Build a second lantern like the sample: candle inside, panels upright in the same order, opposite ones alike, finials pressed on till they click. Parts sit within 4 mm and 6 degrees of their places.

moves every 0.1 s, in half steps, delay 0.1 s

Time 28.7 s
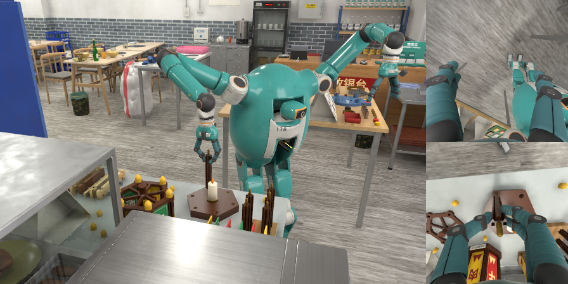C523 R495646553503600501595497468012t500486644i512514646m488515646e452557607 L683594602499600499407499463126t500575645i512426647m488426647e689536677

R500508500
hold
R500502500
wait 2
Rt500515493i500486494m500486494
Rt500500501i500499500m500499500
Rt500499500i500501500m500501500
Rt500498500i500503500m500503500
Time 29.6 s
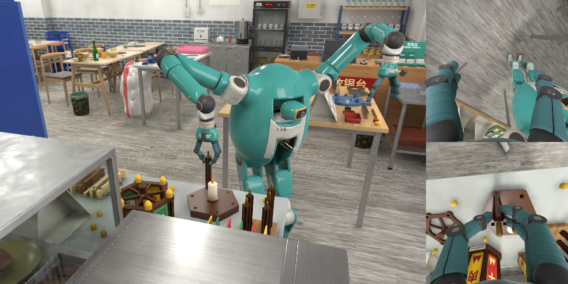C523 R495647553503600500595497468016t500483645i512516646m488516646e452557607 L683594602499600499407499463126t500575645i512426647m488426647e689536677

Rt500497499i500504500m500504500
Rt500492500i500509500m500508500
Rt500490500i500510500m500509500
Rt500493501i500506500m500506500
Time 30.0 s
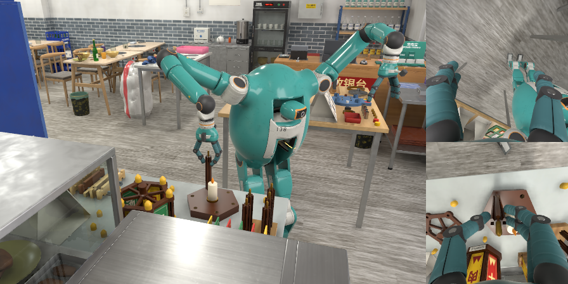C523 R495647553503600500595497468030t500476645i512523647m488523646e452557607 L683594602500600500407499463126t500575645i512426647m488426647e689536677

Rm500502500
hold
R500490500
R500474500
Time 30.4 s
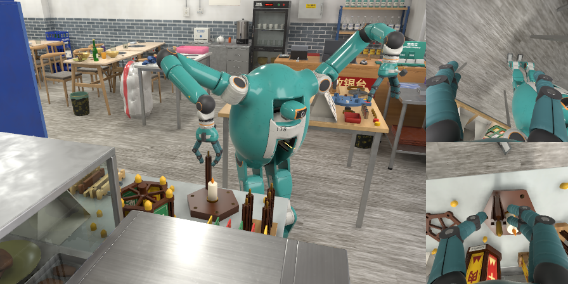C523 R495647553503600501595497468036t500473645i512526647m488526646e452557607 L683594602500600499407499463126t500575645i512426647m488426647e689536677

R500460500
R500450500
R501446497500502500500
R504446492500506500500
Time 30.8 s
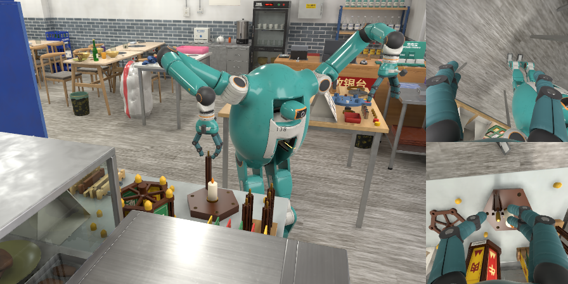C523 R495636553503600500594497467036t500473646i512526647m488526646e453555611 L683594602499600499407499463126t500575645i512426647m488426647e689536677

R514450474500510500500
R529460447501514502500
R539468423501516502500
R544478412501514502500
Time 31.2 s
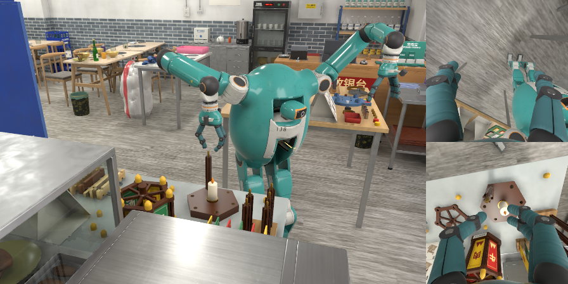C523 R500627542502600500591498458036t500473646i512526647m488525646e453559601 L683594603500600499407499463126t500575645i512426647m488426647e689536677

R547484408500514500500
R548488407498516501500
R547492405498516501500
R547496405498518501500e553546404
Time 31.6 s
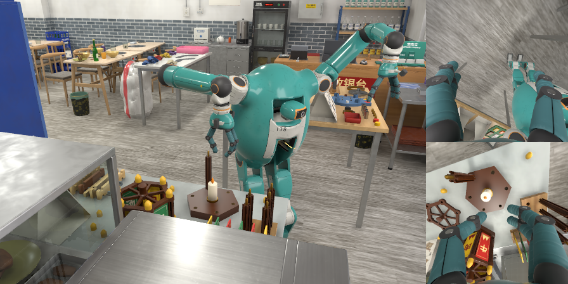C523 R510624522502600500586498448035t500473646i512526647m488525646e459572577 L683594602500600499407499463126t500575645i512426647m488426647e689536677

R547502405499518503500e562536413
R547506405499516503500
R544510405498516501500
R542514404497518502500
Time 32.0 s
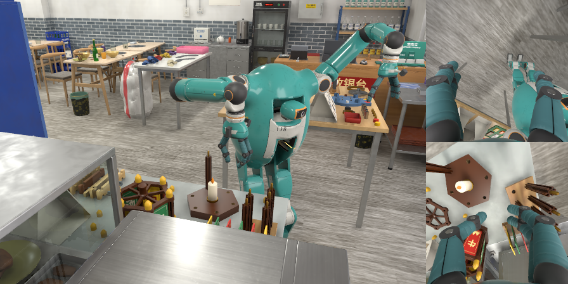C523 R520625501501600501578500437035t500473646i512526647m488525646e474579559 L683594602500600499407499463126t500575645i512426647m488426647e688536677

R539516411497516502500
R534520422498512501500
R525524440498510501500
R513526465497508502500
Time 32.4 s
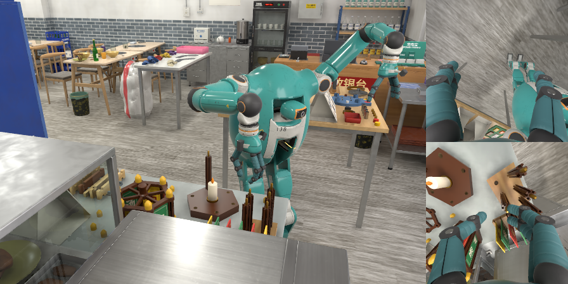C523 R527629484501600501571500429035t500473646i512526647m488525646e491584548 L683594602500600500407499463126t500575645i512426647m488426647e688536677

R504520485497506502500
hold
hold
hold
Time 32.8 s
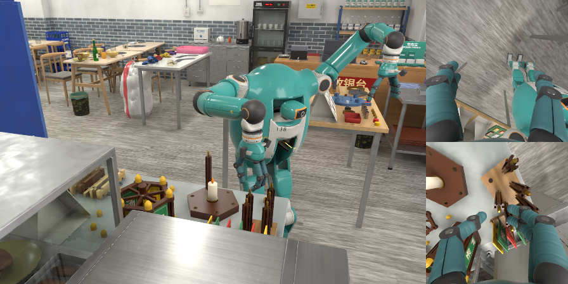C523 R528631482500600500569500428035t500473646i512526647m488525646e492585547 L683594602500600499407499463126t500575645i512426647m488426647e688536677

R499514498
R501528497
R502538499
R500538500
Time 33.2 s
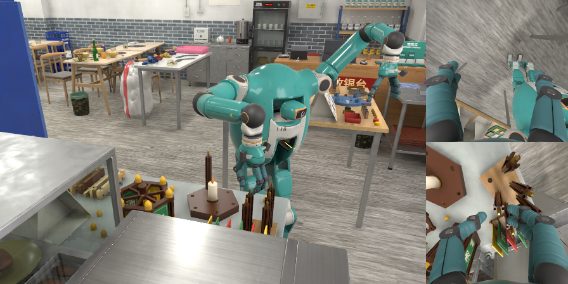C523 R528636482500600500569500428035t500473646i512526647m488525646e492587547 L683594602499600499407499463126t500575645i512426647m488426647e689536677

R500540500
R500540500e494510502
R500536500
R500526500
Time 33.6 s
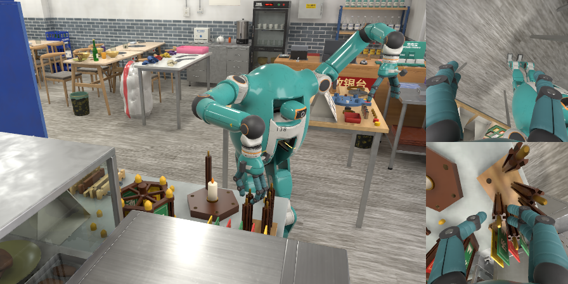C523 R528645482499600500569500428035t500473646i512526647m488525646e491590547 L683594602499600500407499463126t500575645i512426647m488426647e689537677

R500512500
hold
hold
Rt500504500i500496500m500496500
Rt500505500i500495500
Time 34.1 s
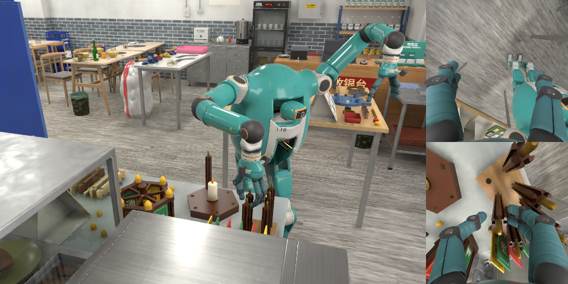C523 R528647482500600500569500428034t500474646i512525647m488525646e491591547 L683594602499600499407499463126t500575645i512426647m488426647e689537677

Rt500505500m500496500
Rt500505500i500495500m500496500
Rt500505500i500495500m500496500
Rt500505500i500495500m500496500
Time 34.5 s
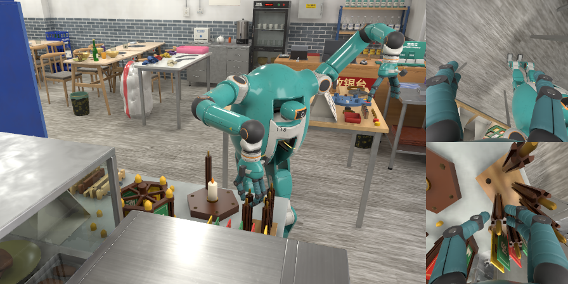C523 R528647482500600500569500428022t500480645i512519647m488520646e491591547 L683594602499600499407499463126t500575645i512426647m488426647e689537677

Rt500505500i500495500m500496500
Rt500505500i500495500m500496500
Rt500506498i500496499m500496499
R500502500t500518491i500486494m500487494
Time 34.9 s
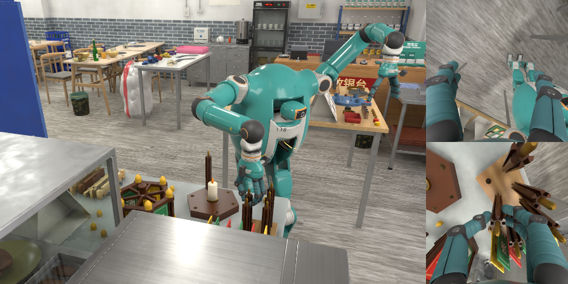C523 R528647482500600500569500428017t500483646i512516647m488518647e491591547 L683594602499600499407499463126t500575645i512426647m488426647e689537677

Rt500529483i500477489m500477490
Rt500531481i500475487m500475488
R500498500i500475488m500475489
R500488500m500474488
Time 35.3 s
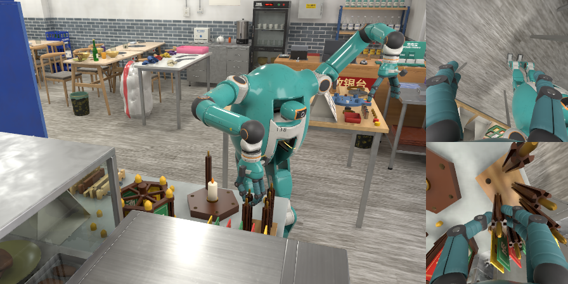C523 R528647482500600500569500428012t500486644i512515646m488516646e491591547 L683594602499600500407499463126t500575645i512426647m488426647e689537677

R500478500t500529483
R498474501
R498474501
R500474500
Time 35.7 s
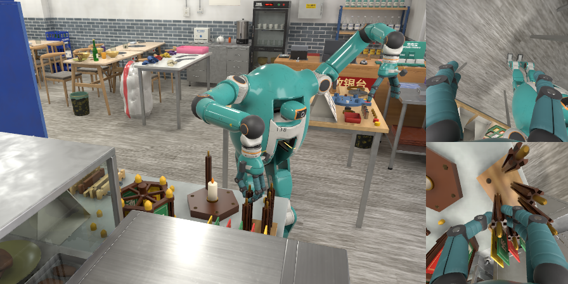C523 R528642482500600500569500428012t500486644i512514646m488516646e491589547 L683594602499600499407499463126t500575645i512426647m488426647e689537677

R500478500
R500488500
hold
hold
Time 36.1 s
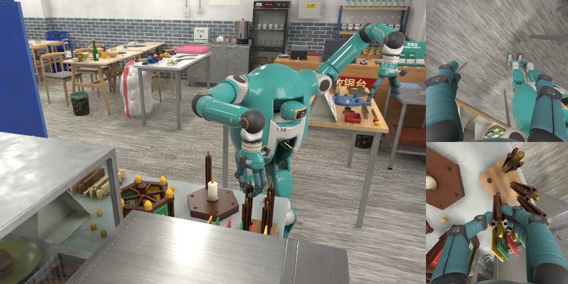C523 R528639482500600500569500428012t500486644i512514646m488516646e491588547 L683594602499600499407499463126t500575645i512426647m488426647e689537677

R491490508500496500500
R482480520499490498500
R466466532499488498500
R454454546500490500500
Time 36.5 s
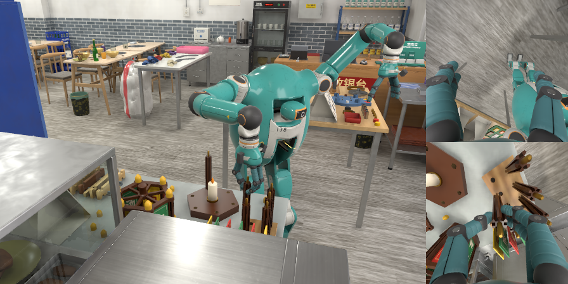C523 R524635486500600499573499432012t500486644i512514646m488516646e485586550 L683594602499600499407499463126t500575645i512426647m488426647e689537677

R443446558502488499500
R436450565502484499500
R432464570502482499500
R428476575502480499500
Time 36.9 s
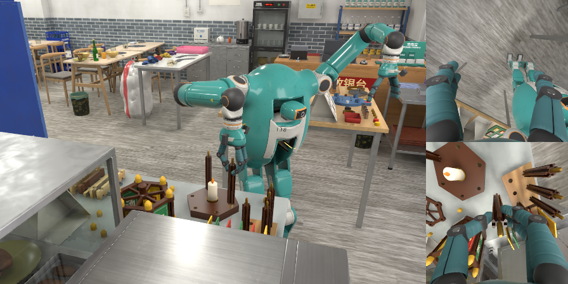C523 R511625500501600499580499440012t500486644i512514646m488516646e470579562 L683594602499600499407499463126t500575645i512426647m488426647e689537677

R428494575500480500500
R426508576499482498500
R430518579501482497500
R433522579502482499500
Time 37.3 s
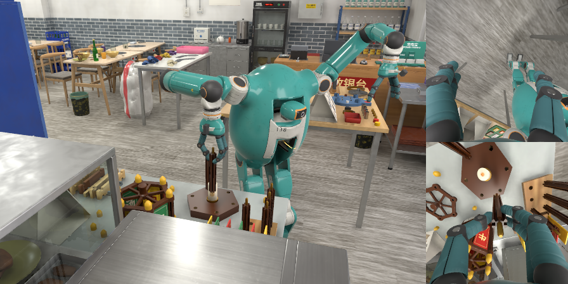C523 R495626517502600498588498453012t500486644i512514646m488516646e456569583 L683594602499600499407499463126t500575645i512426647m488426647e689537677

R434530578502484499500
R439536577502484499500e483454589
R446538570502486499500
R457536558499486498500
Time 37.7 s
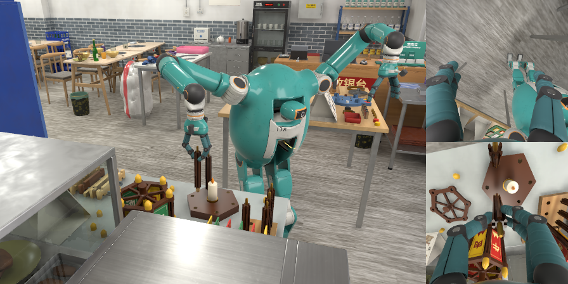C523 R482633534502600499593498464012t500486644i512514646m488516646e453559602 L683594603499600499407499463126t500575645i512426647m488426647e689537677

R473534538500488500500
R486528519500492500500
R496516505
hold
